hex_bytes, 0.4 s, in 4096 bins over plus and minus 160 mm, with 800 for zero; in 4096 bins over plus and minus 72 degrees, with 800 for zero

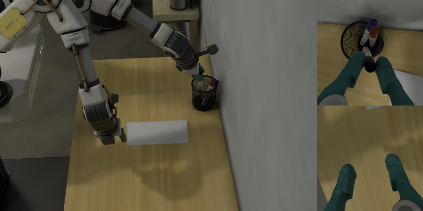R -154 1019 983, 11 92 36, 99 -13 1, 40. L 115 990 1243, 42 85 33, -7 39 -92, 13. Camera 1175, -1 67 74, 100 2 0

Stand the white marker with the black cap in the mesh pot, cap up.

80080080080080080073274283299381380F80FFFF
